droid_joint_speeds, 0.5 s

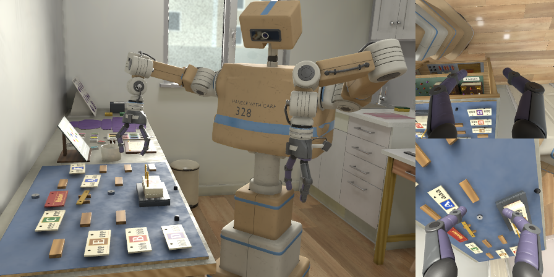R joints 131 72 -121 129 -82 7 39, 316 -406 139, 14 3 -99, -26 97 -1, 68, tips 0 -43 146, 0 42 146. L joints 121 31 -117 107 -72 20 29, 388 247 150, 0 0 -100, 71 71 0, 68, tips 0 43 146, 0 -42 147. Torso joints 490. Base. Camera 1376 566 518, -83 -51 -22, -53 85 3

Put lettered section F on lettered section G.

[-0.15, 0.20, -0.08, -0.88, -0.06, -0.06, -1.52, 0.46, 0.000, 0.000, 0.000, 0.000, 0.000, 0.000, 0.00, 0.00, 0.00, 0.00, 0.00, 0.00, 0.00, 0.46, 0.000, 0.000, 0.000, 0.000, 0.000, 0.000, 0.000, 0.000, 0.000, 0.000]
